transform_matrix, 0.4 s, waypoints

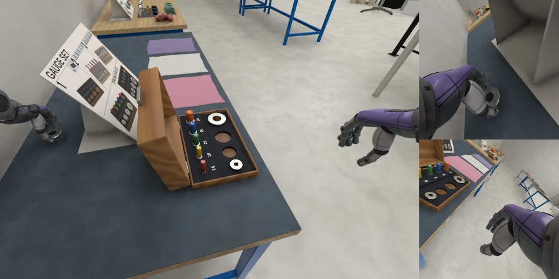R 456 -324 963, 0 0 -100, 99 17 0, 41, tips 15 19 125, 21 75 125, 4 74 126, -12 75 122. L 638 530 844, 0 0 -100, -95 -30 0, 46, tips 15 -17 124, 21 -77 125, 3 -77 125, -12 -70 122. Base. Head 0 46. Camera 176 0 1288, 70 0 -72, 0 -100 0
right matrix: -0.168 0.986 0.002 0.456 0.986 0.168 -0.003 -0.324 -0.003 0.001 -1.000 0.963; gripper: 0.041; thumb: 0.015 0.019 0.125; index: 0.021 0.075 0.125; middle: 0.004 0.074 0.126; ring: -0.012 0.075 0.122
left matrix: 0.300 -0.954 0.000 0.638 -0.954 -0.300 0.002 0.530 -0.002 0.000 -1.000 0.844; gripper: 0.046; thumb: 0.015 -0.017 0.124; index: 0.021 -0.077 0.125; middle: 0.003 -0.077 0.125; ring: -0.012 -0.070 0.122
base: 0.000 0.000 0.000
head: 0.001 0.799

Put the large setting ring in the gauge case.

right matrix: -0.168 0.986 0.002 0.456 0.986 0.168 -0.003 -0.324 -0.003 0.002 -1.000 0.964
left matrix: 0.302 -0.953 0.003 0.629 -0.953 -0.302 0.002 0.527 -0.001 -0.003 -1.000 0.902; gripper: 0.031; thumb: 0.017 -0.045 0.117; index: 0.021 -0.060 0.121; middle: 0.004 -0.066 0.122
base: 0.000 -0.001 0.002
head: 0.001 0.797
